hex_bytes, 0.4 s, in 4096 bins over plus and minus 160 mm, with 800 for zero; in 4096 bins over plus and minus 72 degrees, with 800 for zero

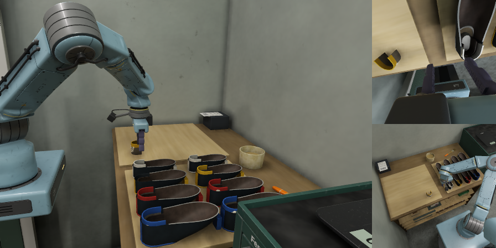R -152 309 831, 0 100 -1, 27 -1 -96, 55. Camera 416, 1 28 96, 100 -3 0

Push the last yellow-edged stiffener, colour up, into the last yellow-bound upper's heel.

8222C680F7FA8017D63CB
